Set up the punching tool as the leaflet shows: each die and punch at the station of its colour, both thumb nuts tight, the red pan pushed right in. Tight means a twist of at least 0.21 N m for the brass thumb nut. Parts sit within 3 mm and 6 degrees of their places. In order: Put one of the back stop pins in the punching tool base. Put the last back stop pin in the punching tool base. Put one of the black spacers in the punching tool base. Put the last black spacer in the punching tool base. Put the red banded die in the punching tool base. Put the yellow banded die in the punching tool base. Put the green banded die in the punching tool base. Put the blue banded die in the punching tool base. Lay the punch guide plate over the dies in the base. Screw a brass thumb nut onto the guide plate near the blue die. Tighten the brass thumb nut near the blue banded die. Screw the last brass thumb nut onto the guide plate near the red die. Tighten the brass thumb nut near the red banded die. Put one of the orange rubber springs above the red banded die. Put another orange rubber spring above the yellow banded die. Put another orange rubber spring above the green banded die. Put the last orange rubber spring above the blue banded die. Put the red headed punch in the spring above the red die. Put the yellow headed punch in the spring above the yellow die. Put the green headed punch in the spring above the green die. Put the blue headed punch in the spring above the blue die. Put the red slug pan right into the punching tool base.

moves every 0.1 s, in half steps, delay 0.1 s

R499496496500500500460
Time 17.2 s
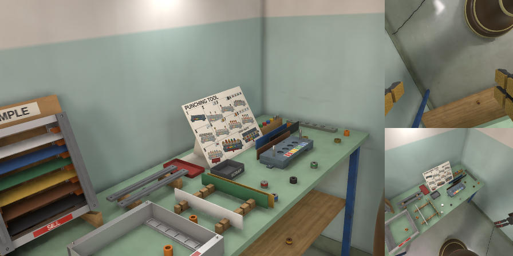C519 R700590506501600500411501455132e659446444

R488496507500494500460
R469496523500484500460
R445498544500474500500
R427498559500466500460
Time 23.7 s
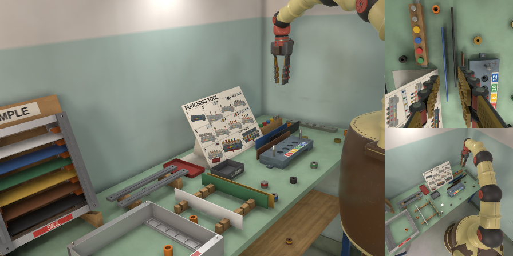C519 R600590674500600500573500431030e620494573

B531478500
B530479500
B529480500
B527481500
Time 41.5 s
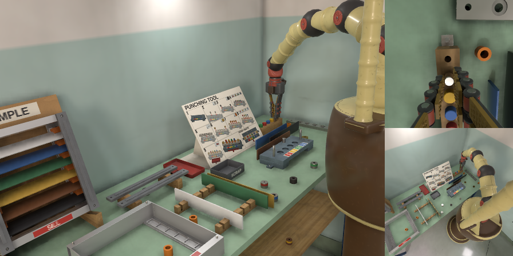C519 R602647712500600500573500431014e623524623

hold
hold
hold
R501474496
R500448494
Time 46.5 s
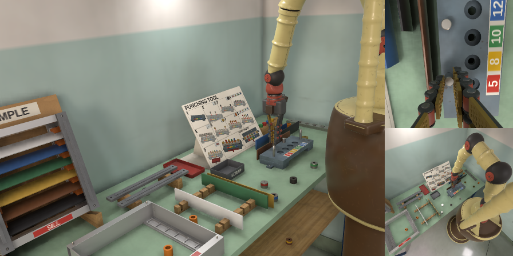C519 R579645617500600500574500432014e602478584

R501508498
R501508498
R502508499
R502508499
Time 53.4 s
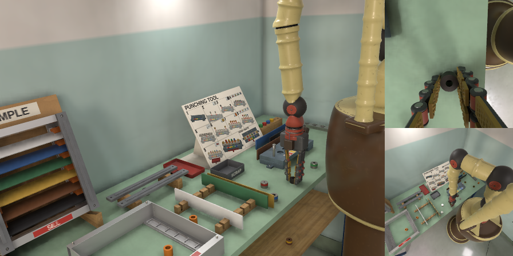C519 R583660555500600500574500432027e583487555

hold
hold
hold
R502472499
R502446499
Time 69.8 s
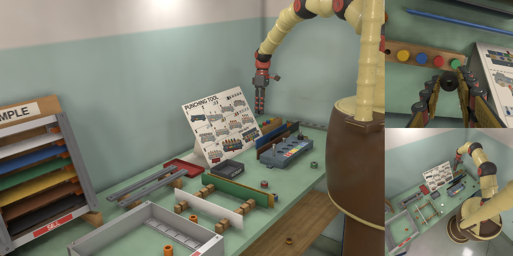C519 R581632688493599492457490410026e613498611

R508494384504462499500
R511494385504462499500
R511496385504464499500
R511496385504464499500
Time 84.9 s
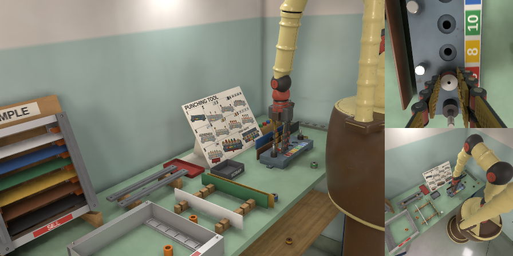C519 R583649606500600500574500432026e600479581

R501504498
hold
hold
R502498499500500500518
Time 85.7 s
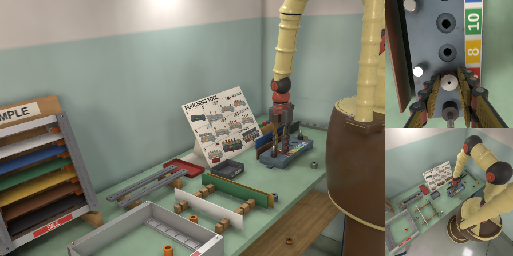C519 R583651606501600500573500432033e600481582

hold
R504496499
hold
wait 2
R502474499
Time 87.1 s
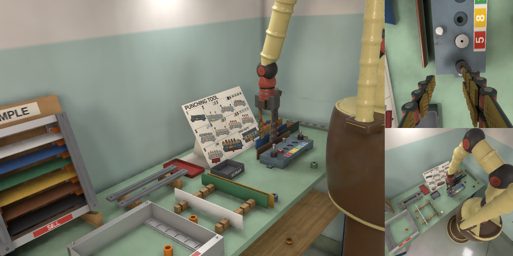C519 R565633599501600501573500432045e595468568

R400498460
R402498460
R402496460
R401498462
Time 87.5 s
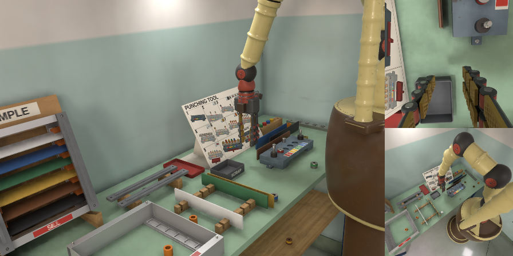C519 R543633591501600500573500432045e584471561

R401498462
R400498460
R400498460
R402498460
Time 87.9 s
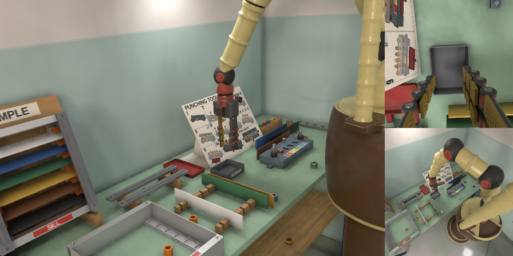C519 R521633583501600500573500432045e573476555

R402496460
R403496462
R403496462
R403496462
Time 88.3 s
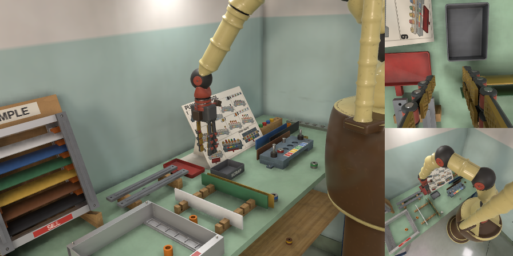C519 R500633575501600500573500432045e563483549

R403496462
R403498462
R403496462
R403496462
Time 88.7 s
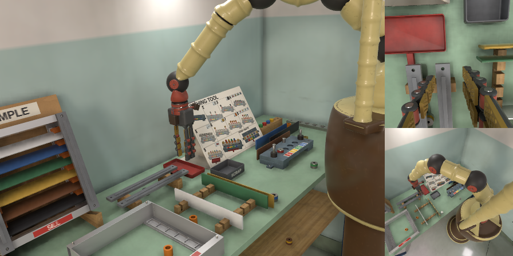C519 R478633567501600500573499432045e553493544

R403496462
R403496462
R405498461
R419512468
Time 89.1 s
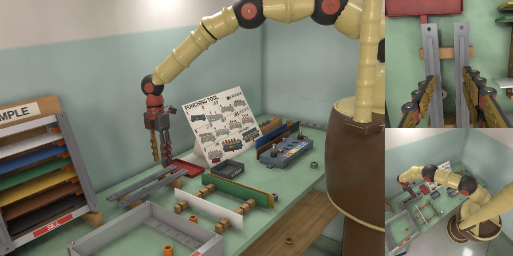C519 R456633558501600500573499432045e544508539

R437528473
R467536486
R493534496
R506522500
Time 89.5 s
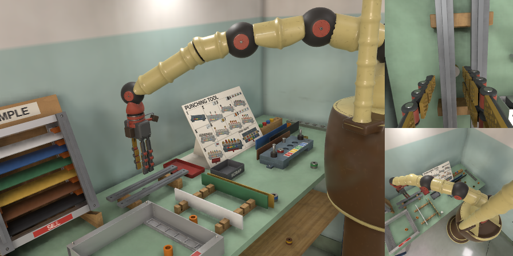C519 R441639553501600500573499432045e538528536

R508510500
hold
R504498499
hold
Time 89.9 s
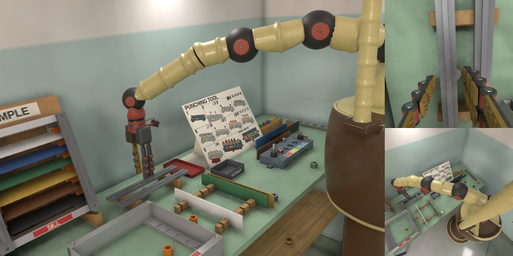C519 R442643553500600500573500432045e538531536

hold
hold
hold
R508492498
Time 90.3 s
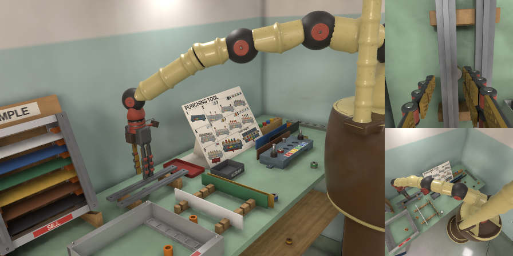C519 R441643553500600500573500432045e538531536

R510492497
hold
hold
hold
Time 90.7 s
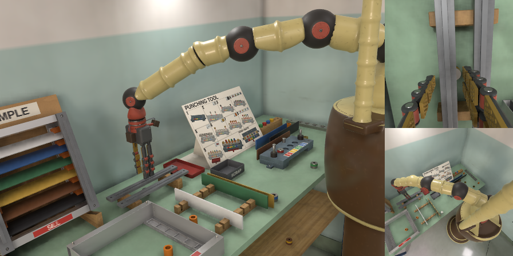C519 R442642553500600500573500432045e538530536

R504510501
R505522503
R505528503
R504520501
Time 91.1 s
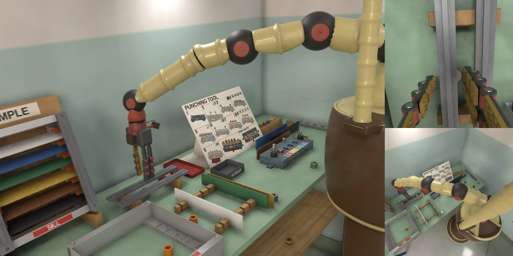C519 R442645553500600500573500432045e538533536

R506514498
R508508498
R506502498
hold
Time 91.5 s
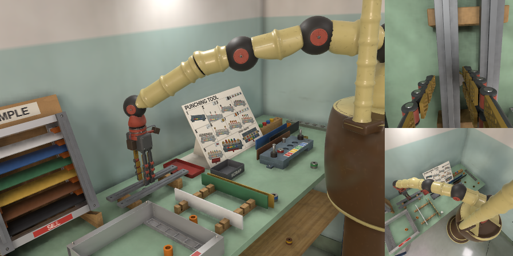C519 R442650554500600500573500432045e538538536

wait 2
R508494498500500500460
R508494498500500500460
R506494498500500500460
hold
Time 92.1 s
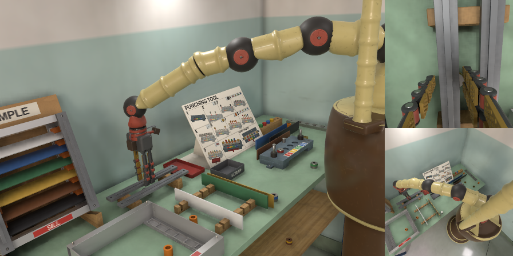C519 R442650554500600500573500432045e538538536

hold
hold
R508494498
R508494498500500500460
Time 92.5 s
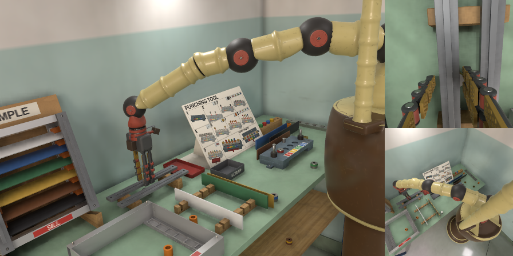C519 R441650554500600500573500432043e538539536

R508494498500500500464
hold
hold
hold
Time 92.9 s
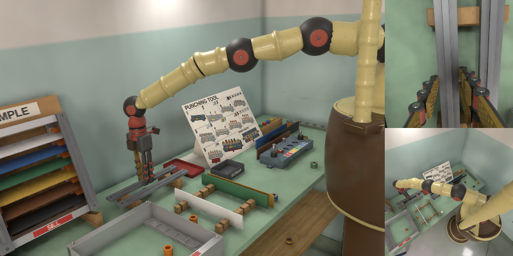C519 R442650554500600500573499432032e538539536

hold
hold
R506478498
R511462495
R526462481
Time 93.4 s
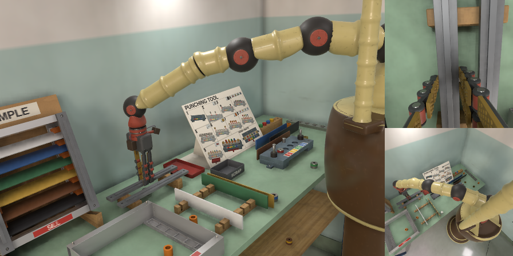C519 R442649554501600500573499432032e538537536

R544476463
R552488455
R549492458
R538500471
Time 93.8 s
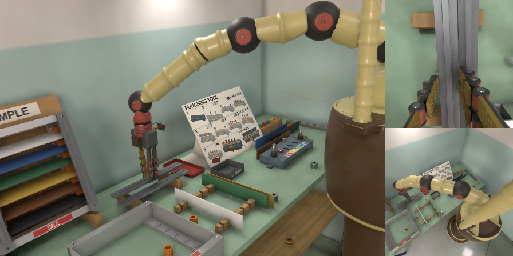C519 R448645547500600500573500432032e540521533

R524504481
R512506491
R505504497
R504500499
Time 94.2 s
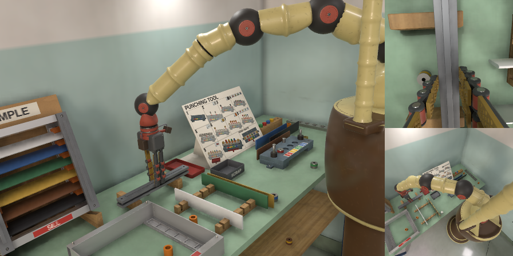C519 R453646543500600500573500432032e541517531

hold
hold
hold
hold
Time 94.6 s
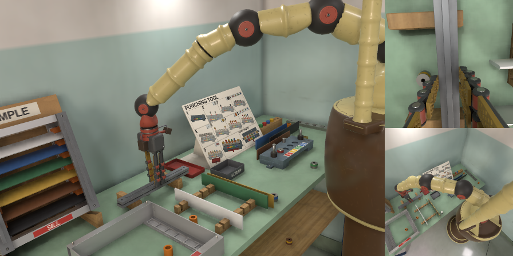C519 R454647543500600500573499432032e541518531

R500496500
hold
hold
hold
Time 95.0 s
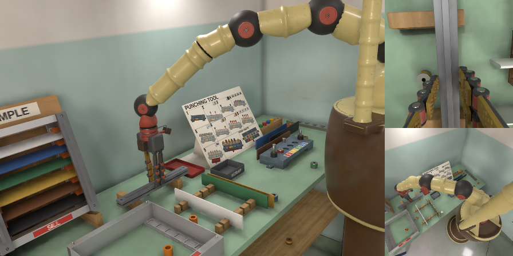C519 R453647543500600500573499432032e541518531

R504496499501500502511
hold
R504496499500500500500
hold
hold
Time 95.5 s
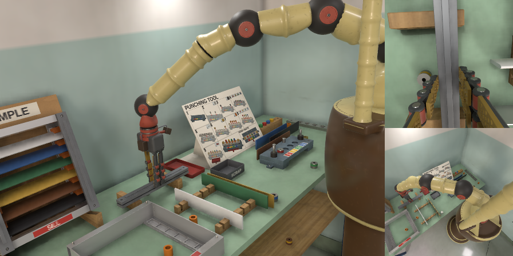C519 R453647543500600500573500432034e541518531

hold
hold
hold
R500482500500514500495
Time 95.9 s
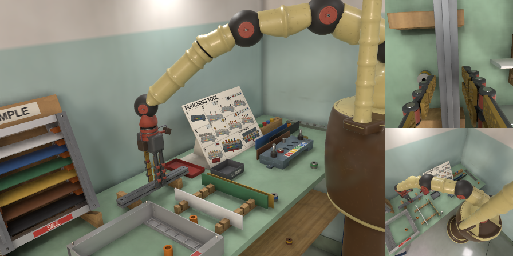C519 R453647543500600500573500432043e541518531

R497472503500530500500
R491472506500548500500
R490482509502562499500
R486490510502570499500
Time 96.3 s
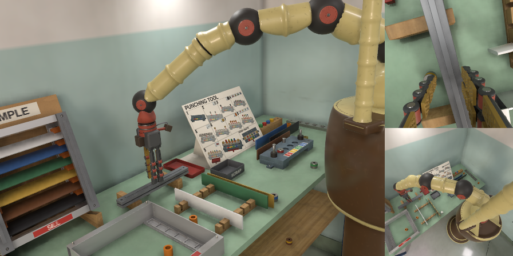C519 R451643544500600500552500415039e541517531

R486496510500572500500
R486496510500572500500
R486494510500572500500
R486496510502572501500
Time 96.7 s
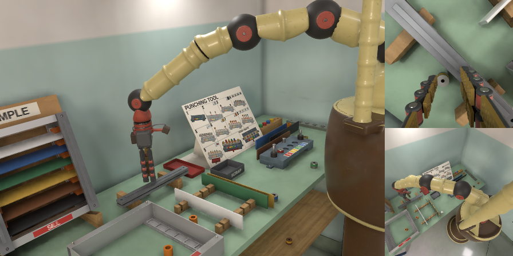C519 R447643546501600500501500400038e539521532

R488496509502572501500
R488494509500568500500
R490496509500562500500
R494496508500548500500
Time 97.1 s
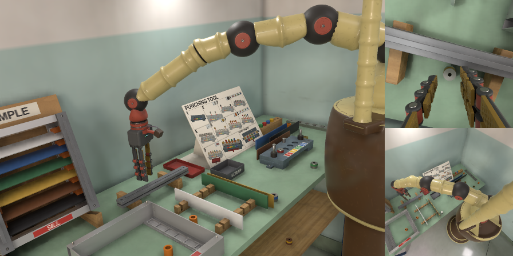C519 R443643549501600500447500415038e538527534

R497496505501532502500
R501494502501520502500
R502494499500512500500
hold
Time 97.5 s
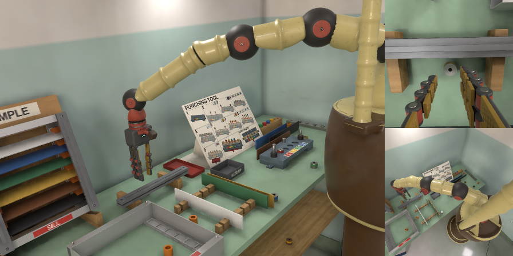C519 R442643550500600500433500426038e538528534

hold
hold
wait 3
R506494498
R508494498
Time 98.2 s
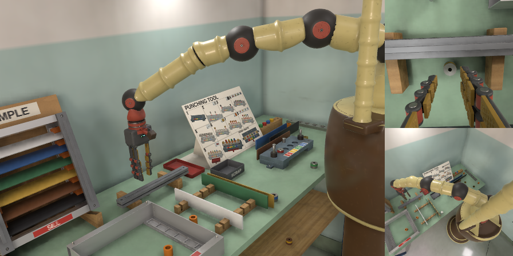C519 R442643550500600500432500426038e538529534

hold
hold
hold
R503520497
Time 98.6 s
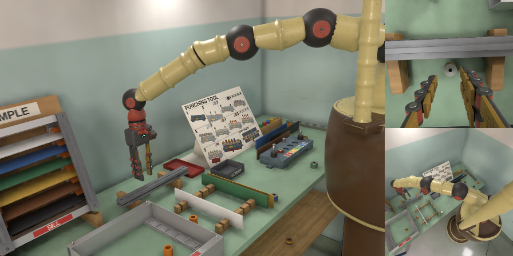C519 R443643550500600500432500426038e538529534

R503544495
R505562495
R503556497
R508542498
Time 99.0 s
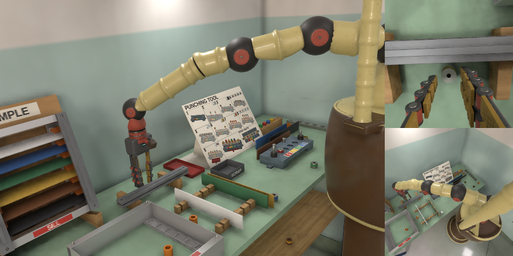C519 R442653549501600500432500426038e537538534

R508522498
R506504498
hold
hold
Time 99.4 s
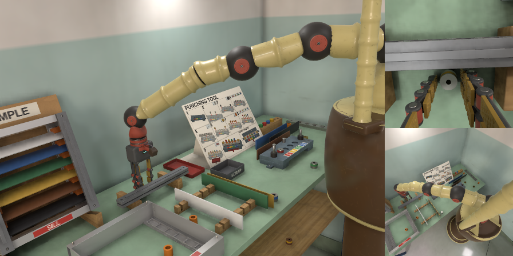C519 R442658549501600500432500426038e537545534

R508496498501500502463
hold
hold
hold
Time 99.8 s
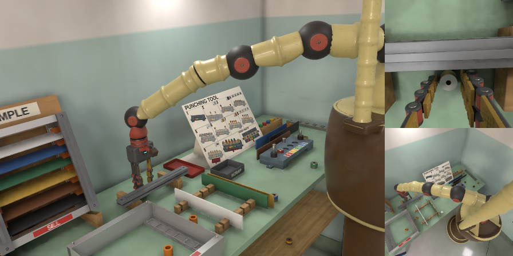C519 R442659549500600500432500426038e538544534

hold
hold
hold
hold
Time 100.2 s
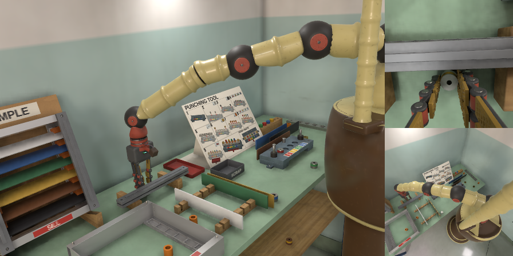C519 R442658549500600500432500426027e538544534

hold
hold
R506470500
R506442500
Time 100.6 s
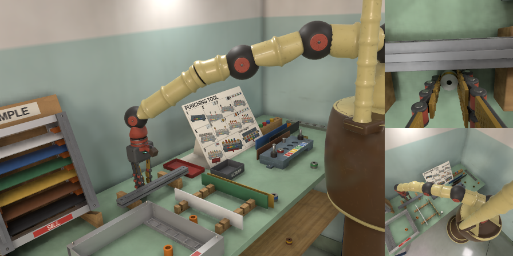C519 R442658549500600500432500426026e538544534

R504410499
R510400499
R524396506499494498500
R546408517499488498500
